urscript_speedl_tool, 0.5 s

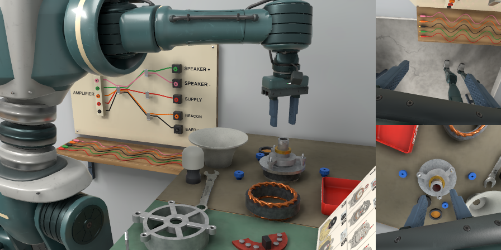R 248 319 1001, 0 100 0, -95 0 -30, 44. L -448 229 1414, 0 100 0, 86 0 -51, 110. Base. Camera 481, 0 31 95, 100 2 0

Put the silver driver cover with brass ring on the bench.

speedl(in_tool([0.002, -0.005, 0.051, 0.00, -0.01, 0.14]), a=5) # right
rq_move(152) # right
speedl(in_tool([0.000, 0.000, 0.000, 0.00, 0.00, 0.00]), a=5) # left
rq_move(0) # left
set_base([0.000, 0.000, 0.000])
